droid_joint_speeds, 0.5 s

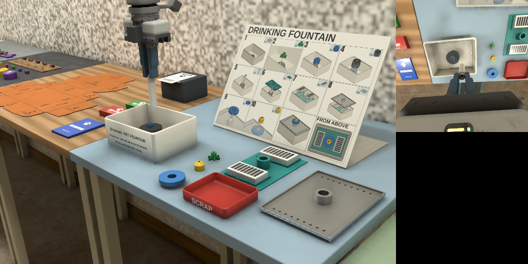R joints -20 33 80 0 68 9, 627 210 203, 0 0 -100, 19 -98 0, 14. Torso joints 497. Camera 150 -690 444, 52 77 -37, 82 -57 -6

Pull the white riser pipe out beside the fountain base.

[0.28, -0.08, 0.46, 0.00, -0.37, -0.28, 1.00, 0.000]
